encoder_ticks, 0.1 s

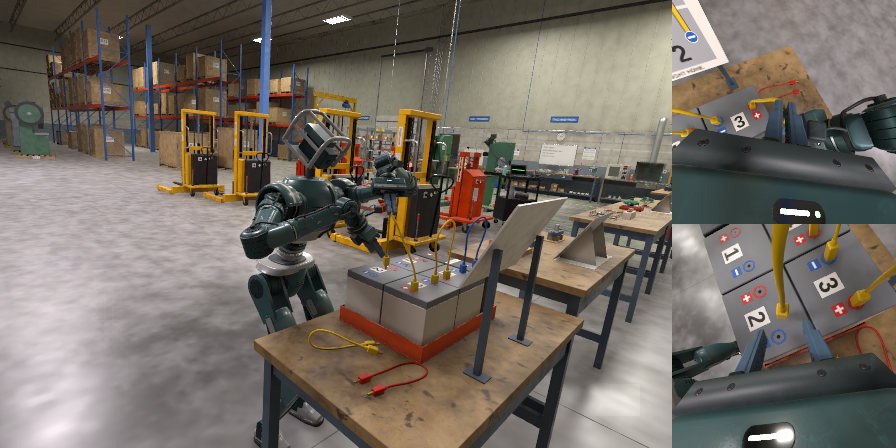R joints 72 58 -59 125 91 -67 1, 420 -107 304, 28 60 -75, 90 -43 -1, 50. L joints 106 10 -72 93 79 -73 38, 471 -126 457, 47 -53 -71, -76 -65 -2, 6. Torso joints 377. Base. Camera 981 -1222 665, -54 81 -22, 82 56 7
2867,2704,1379,3475,3085,1283,2055,50,3253,2165,1224,3109,2951,1215,2476,6,377,0,0,2048

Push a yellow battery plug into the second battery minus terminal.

2827,2683,1353,3468,3022,1326,2056,50,3252,2152,1221,3110,2942,1220,2488,0,377,0,0,2048
